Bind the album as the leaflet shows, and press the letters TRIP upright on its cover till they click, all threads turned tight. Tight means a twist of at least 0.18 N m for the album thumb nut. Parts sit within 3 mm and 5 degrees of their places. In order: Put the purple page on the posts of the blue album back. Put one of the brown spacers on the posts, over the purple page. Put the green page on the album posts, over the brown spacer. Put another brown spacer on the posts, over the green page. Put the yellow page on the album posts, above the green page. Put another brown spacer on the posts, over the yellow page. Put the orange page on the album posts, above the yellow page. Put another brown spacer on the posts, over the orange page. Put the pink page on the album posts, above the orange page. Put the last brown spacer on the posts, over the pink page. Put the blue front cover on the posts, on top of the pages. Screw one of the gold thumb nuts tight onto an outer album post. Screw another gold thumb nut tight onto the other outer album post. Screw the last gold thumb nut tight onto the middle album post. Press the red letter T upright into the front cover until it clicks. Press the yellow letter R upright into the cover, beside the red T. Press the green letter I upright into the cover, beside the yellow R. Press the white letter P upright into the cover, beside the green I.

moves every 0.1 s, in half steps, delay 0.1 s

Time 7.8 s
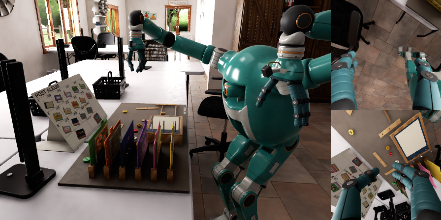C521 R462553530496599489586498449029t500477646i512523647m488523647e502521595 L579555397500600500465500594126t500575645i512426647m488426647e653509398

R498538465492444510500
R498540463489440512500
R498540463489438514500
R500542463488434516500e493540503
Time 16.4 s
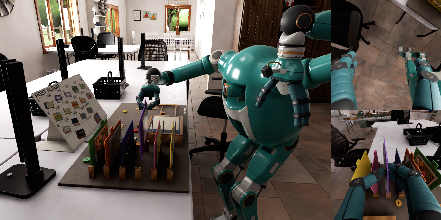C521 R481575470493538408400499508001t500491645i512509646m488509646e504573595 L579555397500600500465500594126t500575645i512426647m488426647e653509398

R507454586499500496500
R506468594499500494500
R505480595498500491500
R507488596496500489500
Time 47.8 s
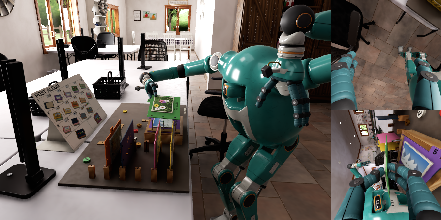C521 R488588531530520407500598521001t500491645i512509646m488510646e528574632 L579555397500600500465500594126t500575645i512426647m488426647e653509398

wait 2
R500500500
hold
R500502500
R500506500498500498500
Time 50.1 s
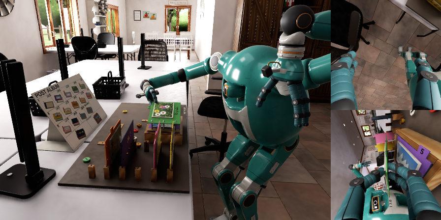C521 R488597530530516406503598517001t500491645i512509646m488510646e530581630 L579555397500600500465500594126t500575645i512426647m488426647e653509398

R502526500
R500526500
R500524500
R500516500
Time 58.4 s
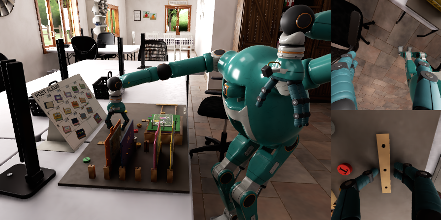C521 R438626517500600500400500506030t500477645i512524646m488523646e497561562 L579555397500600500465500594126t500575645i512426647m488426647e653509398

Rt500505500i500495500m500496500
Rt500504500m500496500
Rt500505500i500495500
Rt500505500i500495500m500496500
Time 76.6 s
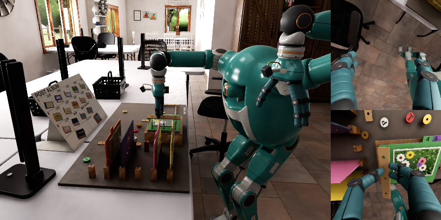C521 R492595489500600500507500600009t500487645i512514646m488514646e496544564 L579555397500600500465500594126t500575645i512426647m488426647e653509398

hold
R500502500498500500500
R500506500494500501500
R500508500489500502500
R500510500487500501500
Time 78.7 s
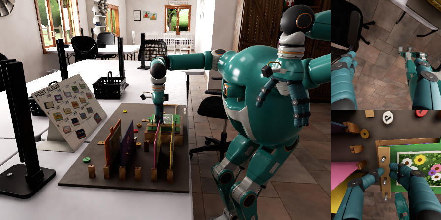C521 R492606489500599489507511599010t500488645i512515647m488515646e495551570 L579555397500600500465500594126t500575645i512426647m488426647e653509398

R500512500
R500510500
R500510500
R500510500
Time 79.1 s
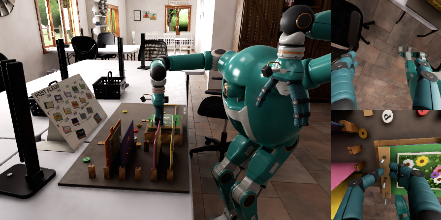C521 R492608489500599489507511599010t500488645i512515647m488515647e496552570 L579555397500600500465500594126t500575645i512426647m488426647e653509398

R500510500
R500510500
R502510500
R500500500
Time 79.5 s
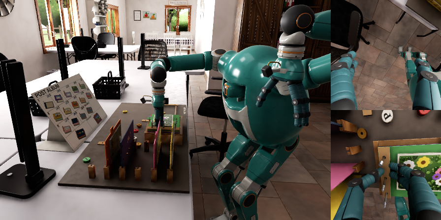C521 R492609489500599489507511599010t500488645i512515646m488515646e496553570 L580555397500600500465500594126t500575645i512426647m488426647e653509398

hold
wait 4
Rt500513493i500492497m500492497
Rt500506498i500497499m500496499
Rt500499500i500501500m500501500
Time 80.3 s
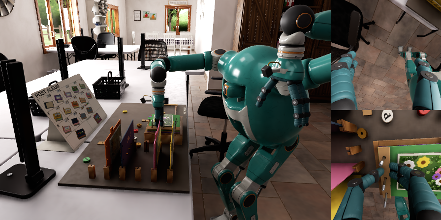C521 R492609489500599489507511599010t500488644i512515647m488515646e496553570 L579555397500600500465500594126t500575645i512426647m488426647e653509398

Rt500498500i500502500m500502500
Rt500497500i500504500m500504500
Rt500496500i500505500m500505500
Rt500492500i500508500m500507500
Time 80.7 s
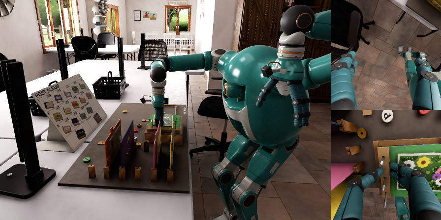C521 R492609489500599489507511599014t500485645i512516646m488517646e496553570 L579555397500600500465500594126t500575645i512426647m488426647e653509398

Rt500493500i500509500m500506500
Rt500494500m500506500
Rt500497501i500507501
Rm500505501
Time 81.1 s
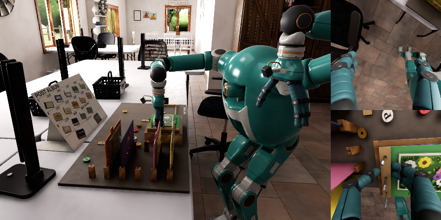C521 R492609489500599489507511599027t500478645i512522645m488522646e496553570 L579555397500600500465500594126t500575645i512426647m488426647e653509398

Ri500506502
hold
R502500502
R502496502m500504501
R502486502
R500472502i500505501
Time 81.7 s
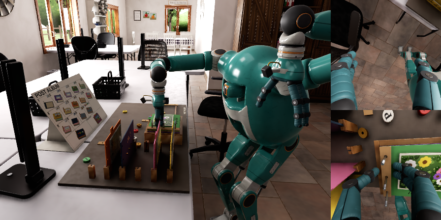C521 R492608489500599489507511599030t500477646i512524647m488524647e496552570 L579555397500600500465500594126t500575645i512426647m488426647e653509398

R500454500498496502500i500500501m500499500
R503444497493490503500i500496500m500497500
R509448496487480505500i500495499
R513458495480470508500
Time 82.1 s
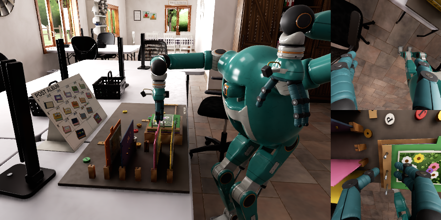C521 R493598489499599486502514599031t500477646i512525648m488525647e495547572 L579555397500600500465500594126t500575645i512426647m488426647e653509398

R516468491473460512500
R519478490467452517500
R521484490465452521500
R521484490465452521500
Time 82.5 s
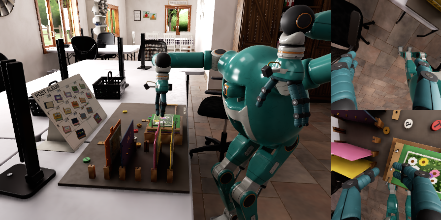C521 R496592486497594465469532589029t500477646i512523647m488523647e496549582 L579555397500600500465500594126t500575645i512426647m488426647e653509398

R521484488466454525500
R519486488467456529500
R521490488466458533500
R522498486465460535500
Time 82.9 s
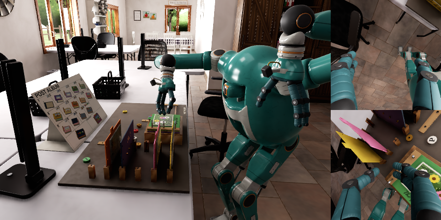C521 R501588483495581441435542563029t500477646i512523647m488523647e498554592 L579555397500600500465500594126t500575645i512426647m488426647e653509398

R520504486465462537500
R520510484466464540500e516532536
R520512484468468542500
R520514482468470544500
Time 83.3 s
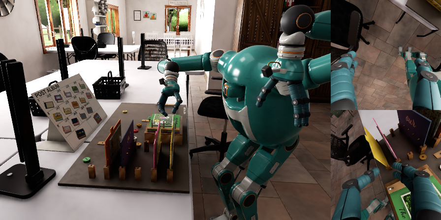C521 R505589479494562422410530531029t500477646i512523647m488523647e502561600 L579555397500600500465500594126t500575645i512426647m488426647e653509398

R518514482470474542500
R517516479473478539500
R512514476479486530500
R506514475485492519500
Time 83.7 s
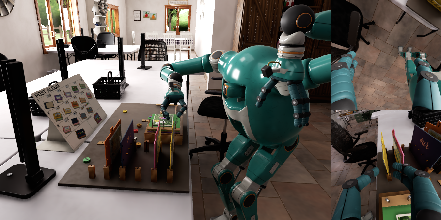C521 R509592475493542410401506510029t500477646i512523647m488523647e505572601 L579555397500600500465500594126t500575645i512426647m488426647e653509398

R503510478492496508500
R500508484497498503500
hold
hold
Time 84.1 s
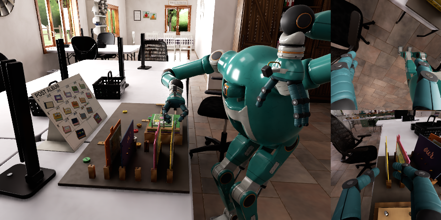C521 R509594471494537407400499507029t500477646i512523647m488523647e506575599 L579555397500600500465500594126t500575645i512426647m488426647e653509398

hold
R500500500
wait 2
R501500496t500505500i500495500m500494500
R499502494
R498504489502500500500t500502500i500498500m500498500
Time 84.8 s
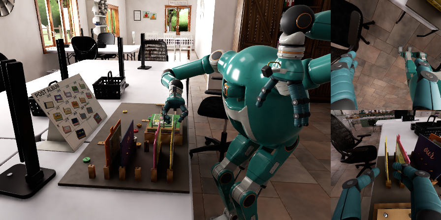C521 R510594470494537407400500507025t500479646i512521647m488521647e506576598 L579555397500600500465500594126t500575645i512426647m488426647e653509398

R497506485t500505498i500496499m500496498
R497506479502502500500t500501500i500498500m500499500
R497508475m500499500
R497510475
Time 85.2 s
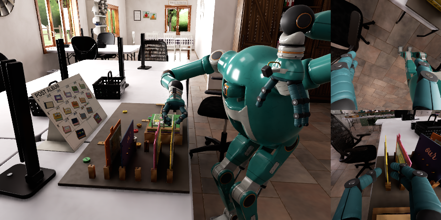C521 R509595466493538408400499507018t500483645i512517646m488517646e505578593 L579555397500600500465500594126t500575645i512426647m488426647e653509398

R497512477t500499500
R498508481
R500506484
R501506488
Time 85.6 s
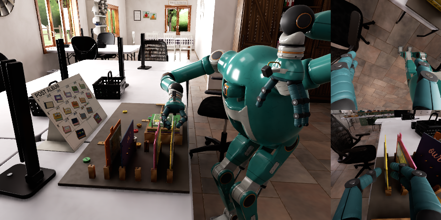C521 R508597462493539408400499508019t500481645i512517647m488518647e505580589 L579555397500600500465500594126t500575645i512426647m488426647e653509398

R500504492
hold
hold
hold
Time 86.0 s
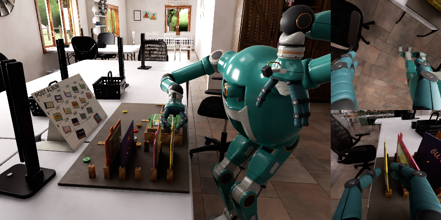C521 R508598460493539408400499508019t500481645i512517647m488518647e505580588 L579555397500600500465500594126t500575645i512426647m488426647e653509398

Rt500505500i500495500m500495500
hold
Ri500495500m500495500
Rt500505500i500495500m500494500
Rt500505500i500495500m500495500
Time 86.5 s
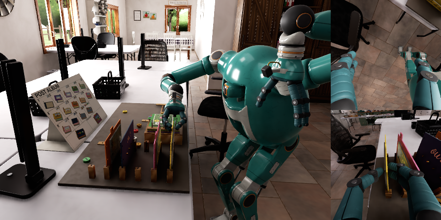C521 R508598460493539408400499508008t500486645i512512647m488512647e505580588 L579555397500600500465500594126t500575645i512426647m488426647e653509398

Rt500505500i500495500m500494500
Rt500501499i500499499m500498499
Rt500513494i500490495m500489495
Rt500524486i500481490m500480490
Rt500532479i500475486m500474485
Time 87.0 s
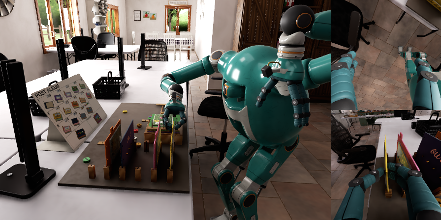C521 R508598460493539408400499508002t500490645i512509646m488509647e505580588 L579555397500600500465500594126t500575645i512426647m488426647e653509398

R500494500m500475486
R500486500i500475487m500475486
R500470500e490474500
R500454500t500530481
R501440506
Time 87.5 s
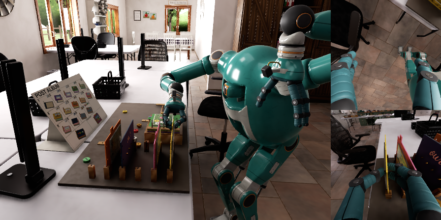C521 R508593460492538408400499508001t500491644i512509646m488509646e503576587 L579555397500600500465500594126t500575645i512426647m488426647e653509398

R502430517
R503422533
R503424550
R498432565
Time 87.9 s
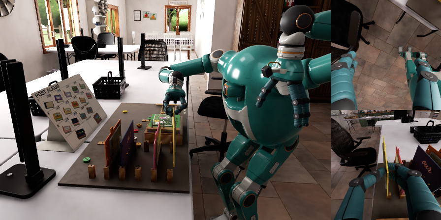C521 R509578465492539408400499508001t500491644i512509646m488509646e501565593 L579556397501600500465500594126t500575645i512426647m488426647e653509398

R489444577500500498500e516424584
R475458585499500496500e529420597
R461472590499498494500
R453484590497500493500
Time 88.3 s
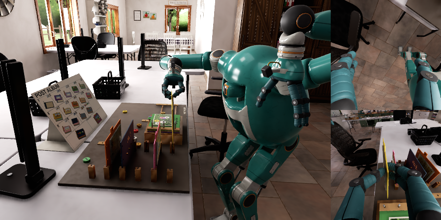C521 R505567482493539408400501508001t500491644i512509646m488509646e507548613 L579556397501600500465500594126t500575645i512426647m488426647e653509398

R450486587497502493500e558460581
R452494584497502487500e556498570
R461500575495502476500e549514556
R471508565493504466500e541518544
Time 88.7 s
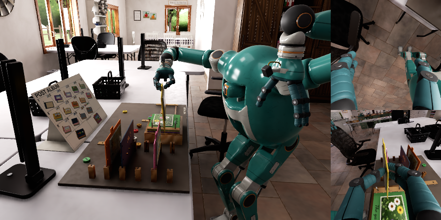C521 R495565501495538408401509509001t500491644i512509646m488509646e519544628 L579555397500600500465500594126t500575645i512426647m488426647e653508398

R484514554494504454500
R492518545494504445500
R495522540493506439500
R498526538494506435500
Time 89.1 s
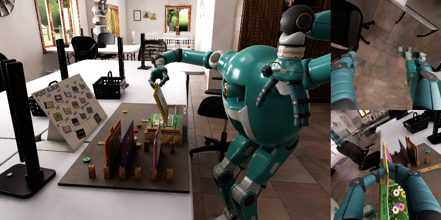C521 R492568512504534406411544512001t500491644i512509646m488509646e524549634 L579555397500600500465500594126t500575645i512426647m488426647e653509398

R498526538498504436500
R498524538500502436500t500529481i500474485
R498524538500502436500
R496526536501502439500
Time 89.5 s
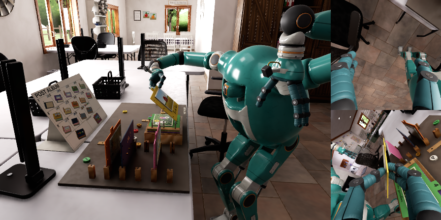C521 R492573521516528405441580514001t500491644i512509646m488509646e527553636 L579555397500600500465500594126t500575645i512426647m488426647e653509398

R494528534503500441500
R493532529504500448500e495510495
R491538523506500456500
R488540518506498462500
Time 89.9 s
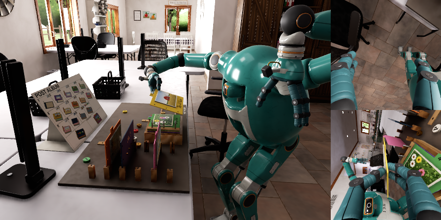C521 R491580528525522406479596516001t500491644i512509646m488509646e527555635 L579555397500600500465500594126t500575645i512426647m488426647e653509398

R487540511505498470500
R488532508503500478500
R492524506502500484500
R495514503
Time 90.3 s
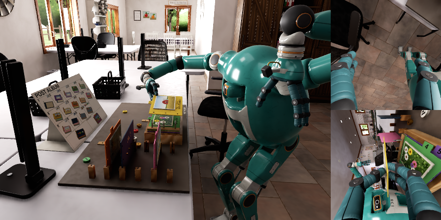C521 R488587530530519407499598520001t500491644i512509646m488509646e525561633 L579555397500600500465500594126t500575645i512426647m488426647e653509398

R498506500501500496500
R500500500
hold
hold
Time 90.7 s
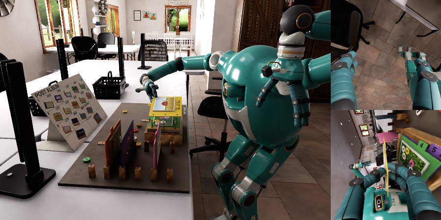C521 R488588531531519407502598520001t500491644i512509646m488509646e525561633 L579555397500600500465500594126t500575645i512426647m488426647e653509398

R498504502
R498508502502500502500
R495512503503500503500
R495514503505500503500
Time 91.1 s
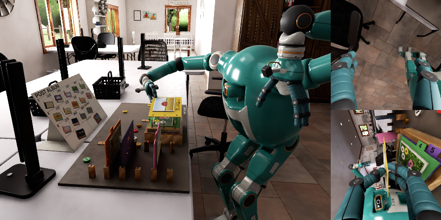C521 R488590531531520407501598521001t500491644i512509646m488509646e525561633 L579555397500600500465500594126t500575645i512426647m488426647e653509398

R495516503506500501500
R498514502
R498512500
R500512500
